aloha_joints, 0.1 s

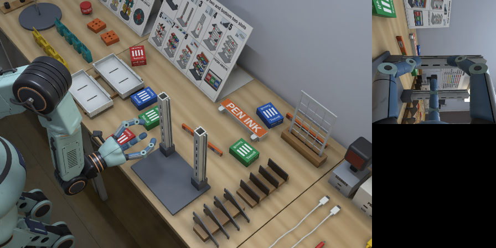R joints 57 51 131 126 99 -151, 400 -300 989, 100 -6 3, -5 -50 86, 56, tips 0 -36 146, 31 18 147, -31 18 146. Torso joints 298. Base. Camera -11 -1009 2062, 39 48 -79, 77 -64 -1
[0.996, 0.899, 2.285, 2.197, 1.731, -2.644, 0.39, 0.000, -0.036, 0.146, 0.031, 0.018, 0.147, -0.031, 0.018, 0.146, 0.298, 0.000, 0.000, 0.000]

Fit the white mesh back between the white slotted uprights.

[0.998, 0.872, 2.296, 2.197, 1.715, -2.626, 0.40, 0.000, -0.037, 0.146, 0.031, 0.019, 0.147, -0.031, 0.018, 0.147, 0.298, 0.000, 0.000, 0.000]
